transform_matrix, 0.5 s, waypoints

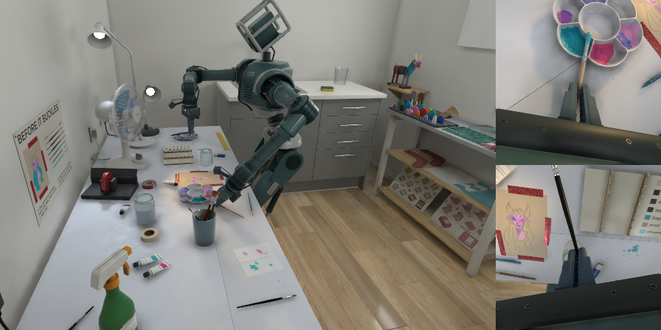R 408 46 178, 0 0 -100, 31 -95 0, 3. L 340 479 22, 39 -44 -81, -74 -67 1, 7. Base. Camera 499 1554 685, -22 -88 -42, -97 23 3
right matrix: 0.951 0.309 -0.002 0.408 0.309 -0.951 0.003 0.046 -0.001 -0.003 -1.000 0.178; gripper: 0.003
left matrix: 0.545 -0.742 0.390 0.340 -0.597 -0.670 -0.441 0.479 0.589 0.008 -0.808 0.022; gripper: 0.007
base: 0.000 0.000 0.000

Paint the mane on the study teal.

right gripper: 0.000
left matrix: 0.545 -0.742 0.390 0.339 -0.597 -0.670 -0.442 0.479 0.589 0.008 -0.808 0.071; gripper: 0.000
